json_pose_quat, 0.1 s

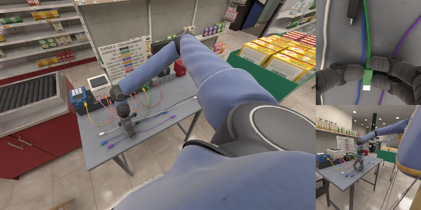R 568 -110 3, -1 9 -100, -100 -6 0, 7, tips 0 -18 157, 15 9 160, -15 15 160. Base. Head -36 50. Camera 120 -51 784, 52 -38 -77, -59 -81 0
{"arm": {"position": [0.568, -0.110, 0.003], "rotation": [0.029, -0.727, 0.685, 0.033], "gripper": 0.007, "thumb": [0.000, -0.018, 0.157], "index": [0.015, 0.009, 0.160], "middle": [-0.015, 0.015, 0.160]}, "base": [0.000, 0.000, 0.000], "head": [-0.630, 0.868]}

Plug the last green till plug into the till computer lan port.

{"arm": {"position": [0.569, -0.111, 0.011], "rotation": [0.028, -0.727, 0.685, 0.034], "gripper": 0.000, "thumb": [0.000, -0.006, 0.151], "index": [0.015, 0.000, 0.154], "middle": [-0.015, 0.004, 0.154]}}
